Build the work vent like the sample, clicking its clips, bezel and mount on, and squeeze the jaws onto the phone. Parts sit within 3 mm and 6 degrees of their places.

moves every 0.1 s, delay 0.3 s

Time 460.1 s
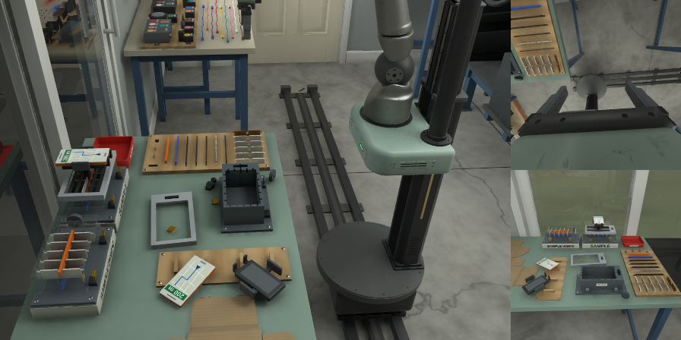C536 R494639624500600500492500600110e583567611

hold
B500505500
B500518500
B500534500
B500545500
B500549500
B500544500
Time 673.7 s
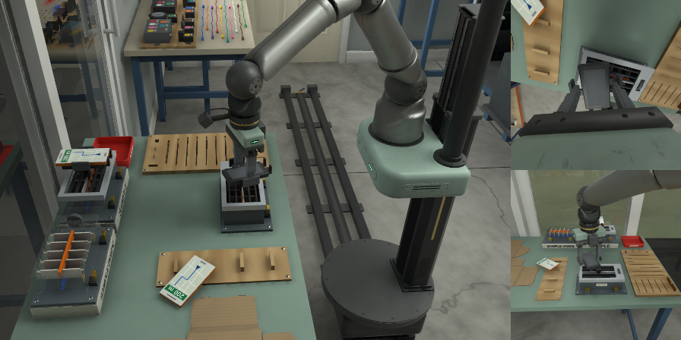C536 R495671493500600501472499596060e562583546

R499507504
hold
hold
R500500499
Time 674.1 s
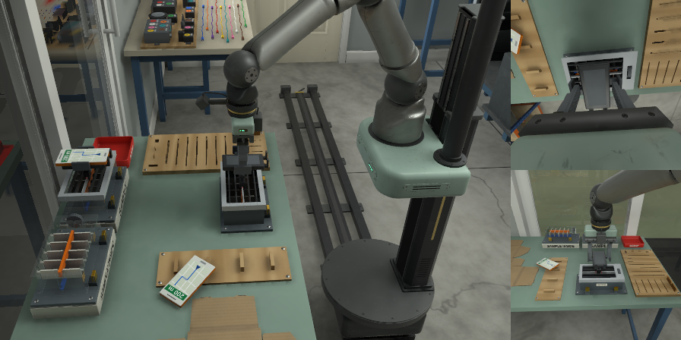C536 R494672499500600500493500600060e563581548

hold
hold
hold
R500502500
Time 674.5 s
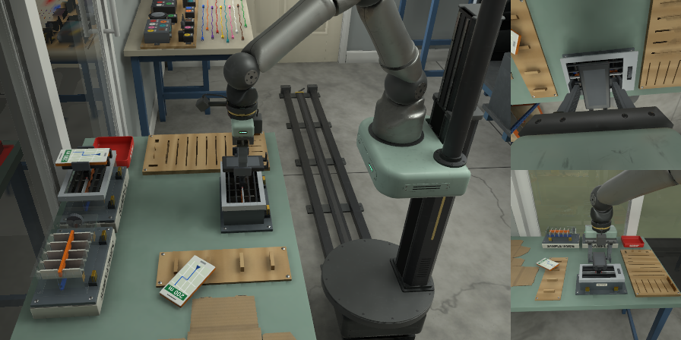C536 R494672499500600500492500600060e563581548

R500505500
R500507500
R500507500
R500506500
R500505500
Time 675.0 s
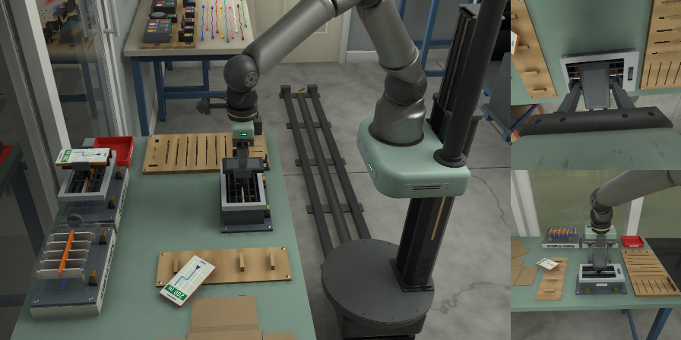C536 R494674499500600500492500600060e563582547

R500503500
hold
hold
R500504500
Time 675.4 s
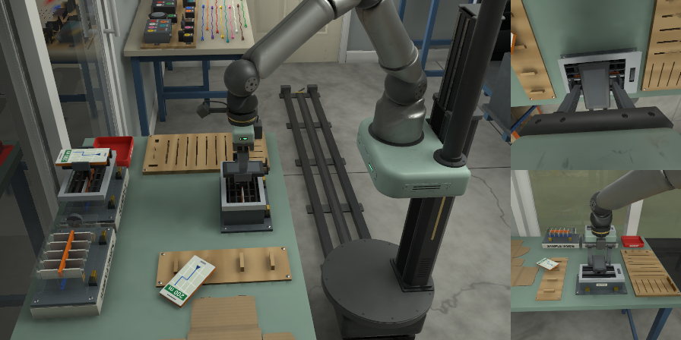C536 R494677499500600500492500600060e562582547

R500508500
R500510500
R499513500
R499517499
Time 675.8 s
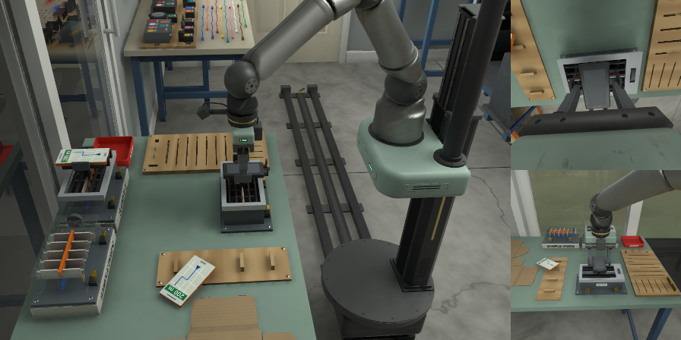C536 R494677499500600500492500600060e562583547

R500519500
R499519499
hold
hold
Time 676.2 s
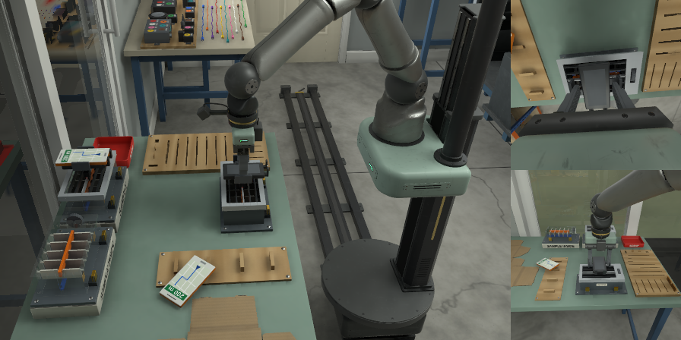C536 R494678499499600500492500600060e562583547

R500511500
R500504500
R500501500
R500498500
hold
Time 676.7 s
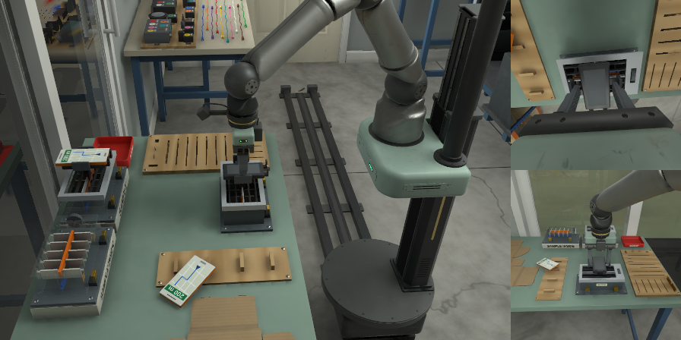C536 R494678499500600500492500600060e562583547

hold
hold
R500498500500500500495
R500499500
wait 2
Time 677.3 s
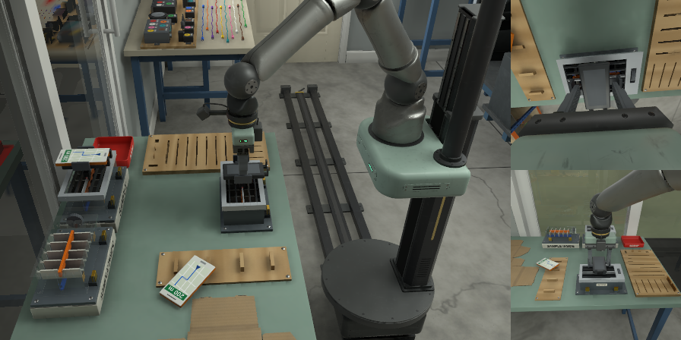C536 R494678499500600500492500600055e562583547

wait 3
R500496500
R500489500
R500480500
R499474497500499501506
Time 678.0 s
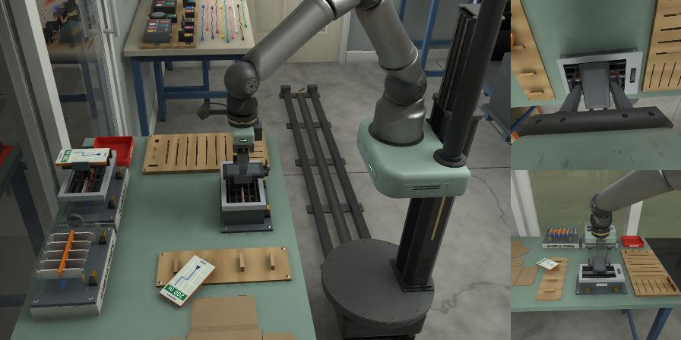C536 R494677499500600500492500600055e562582547

R494480484499493503500
R489491470497485506506
R485502460496481508500
R484507455496479509504
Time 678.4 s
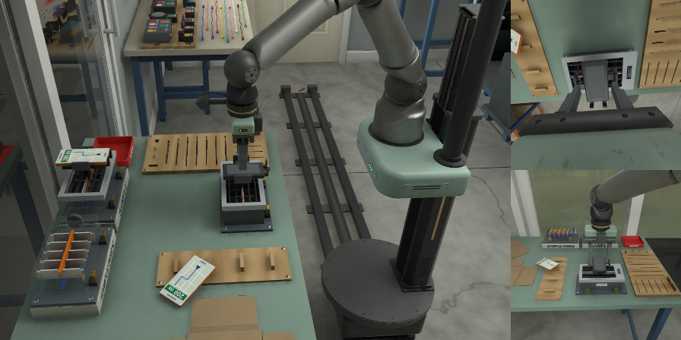C536 R494668498498600500490500600061e564581547

R484512453496478509500
R484516454496478509500
R484520456496479509500
R485523457496480509500
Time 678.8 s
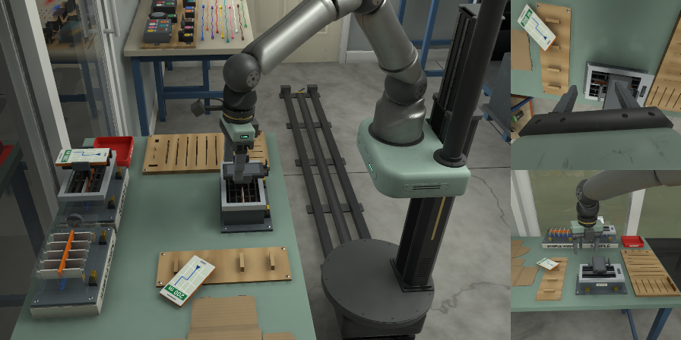C536 R487669480488599492461503592071e559588541

R486526459496481508500
R486528460496481508500
R487528463497483508500
R488526469497486507500
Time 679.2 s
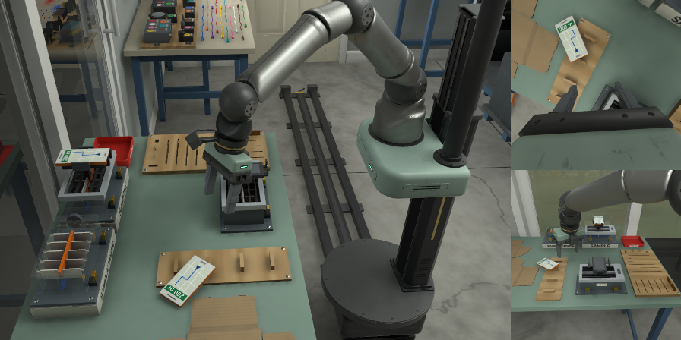C536 R481678460479596482434500575071e552598533

R492520480498492504500
R495514492499497501500
R498506497
hold
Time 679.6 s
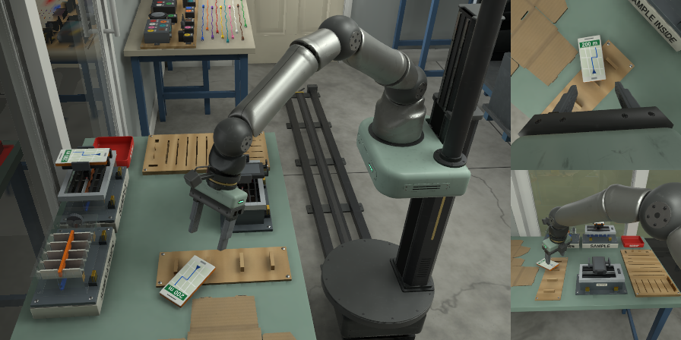C536 R475690445476593472419496558071e546610527

hold
hold
hold
R499506498
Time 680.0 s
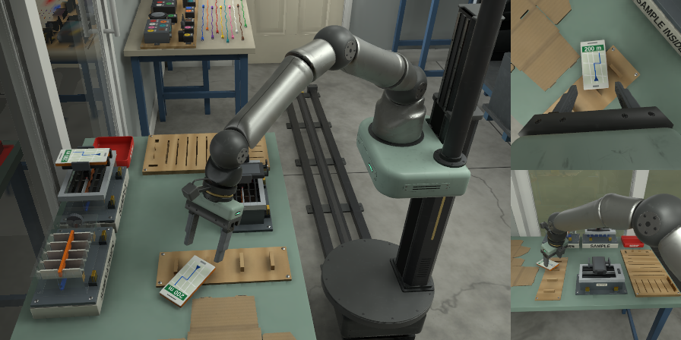C536 R474692444476593471418496557071e546611526

R497511496500500501500
R496515496
R496514496
R496513496
R497511496
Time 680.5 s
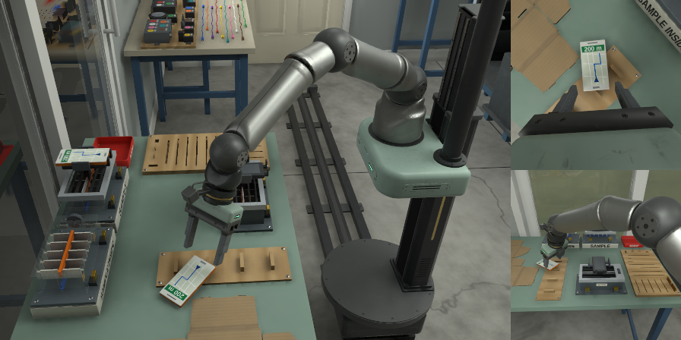C536 R474695443475593472418495557071e545614525

R498507497
R499505499
hold
R500500500
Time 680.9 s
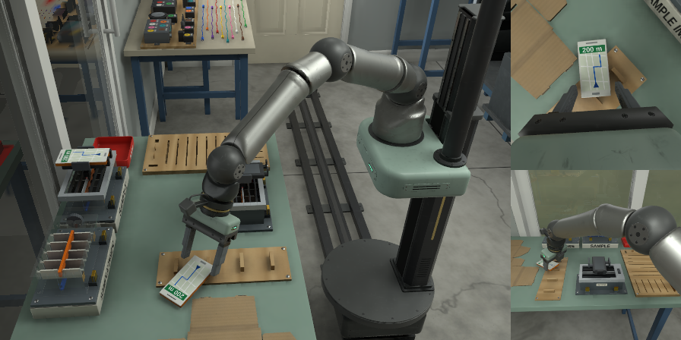C536 R472701442475592471418495557071e543618523

R500500500500500500460
R500500499500500500460
R500500500500500500460
R500500500500500500490
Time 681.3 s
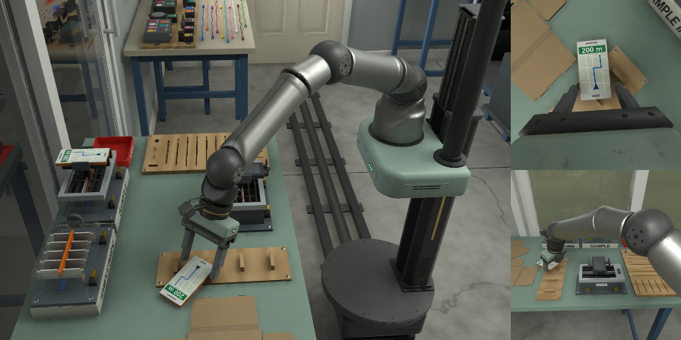C536 R472702441475592471418495557070e543619523

R500500500500500500490
R500500500500500500490
hold
hold
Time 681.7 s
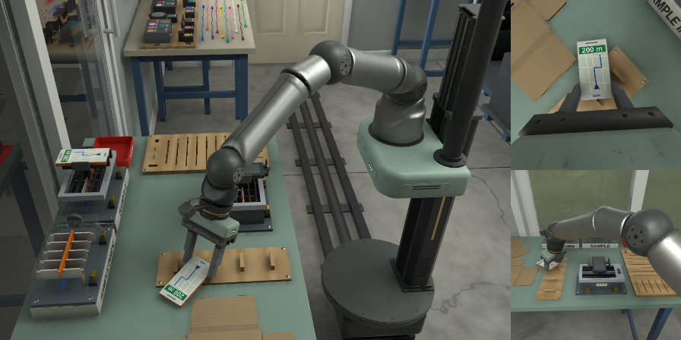C536 R472702441475592471418495557058e543619523

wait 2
R501494501
R503486505499502500500
R508474516499507501500
R514465527499512502500
R518460532498514502500
R518462534498515501500
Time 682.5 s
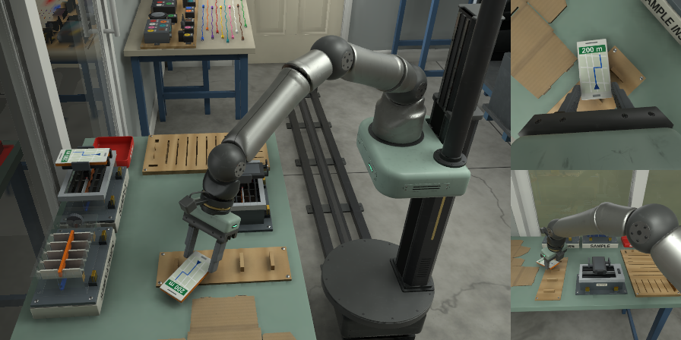C536 R473696445473592472421495561058e546612525

R517463534498515501500
R519464534499515501500
R520469537499516501500
R520476538498517502500
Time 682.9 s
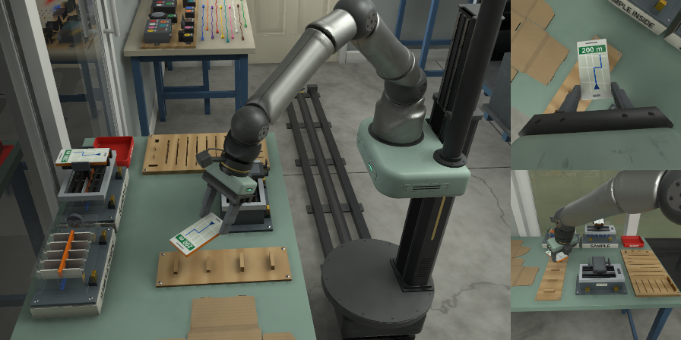C536 R481679459465590476436496577058e560591534

R522483541498518502500
R524490544498519502500
R524497546498520502500
R525502546499520502500
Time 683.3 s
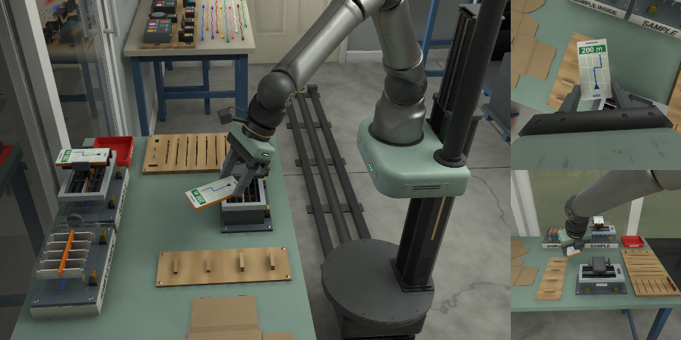C536 R490668476457589483458497591058e576578542

R521506539499517501500
R516508530499513501500
R509510517500508501500
R503508505
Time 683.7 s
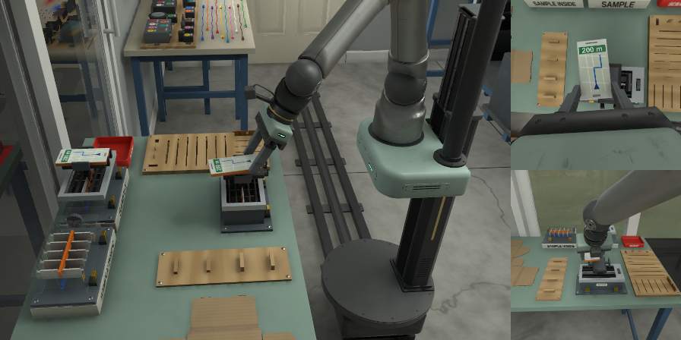C536 R501668495451587493486500599058e588571550

R500506500500500500500
hold
hold
R500499499
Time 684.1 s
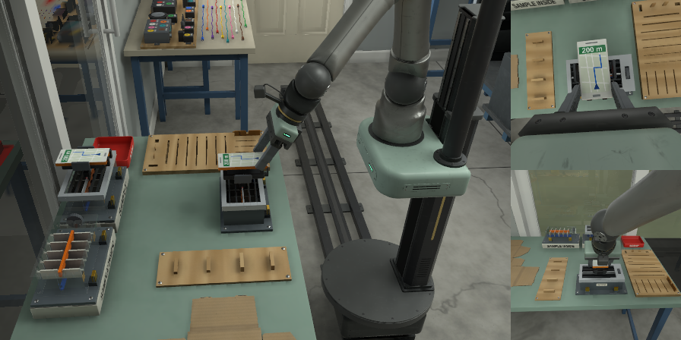C536 R503672500450587496493500600058e590570550

hold
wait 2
R498502500
R497504500500501500500
R498506499
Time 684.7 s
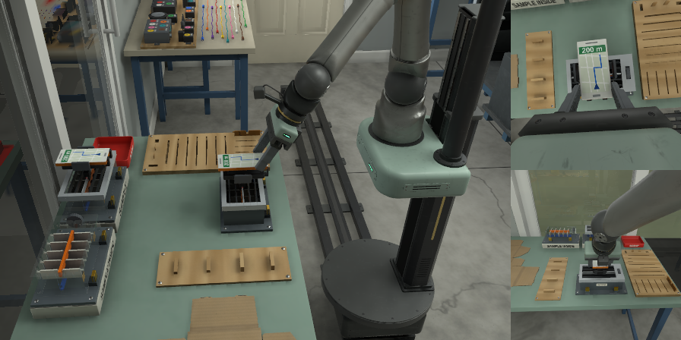C536 R503672500450587496492500600058e590570550

R500507499
R500507500
R500506501
hold
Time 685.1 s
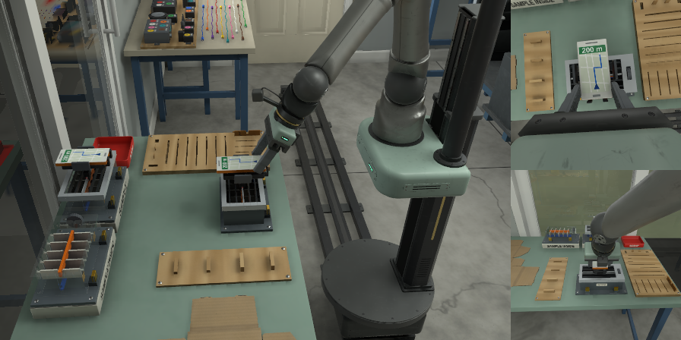C536 R502674499451587497493500600058e589571548

R500501500
hold
hold
R501500500
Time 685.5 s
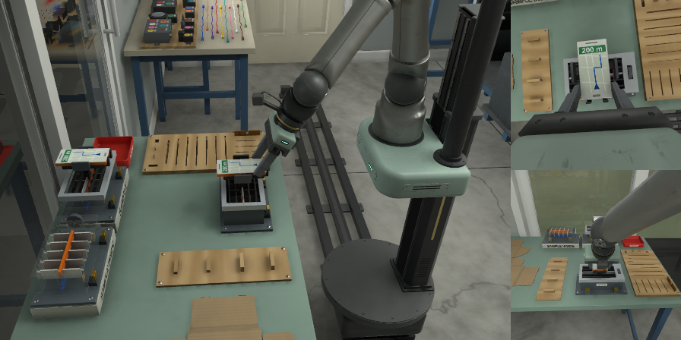C536 R502676500450587497493500600058e588572548

R502500500500500500510
R502500500
hold
hold
hold
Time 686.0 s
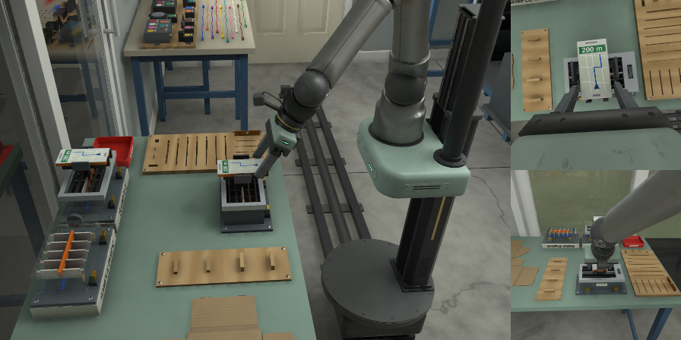C536 R503676500450587497493500600068e589572548

hold
R502496500
R504492500
R505485500500500498500
R501481501501500494520
R489486501502500484500
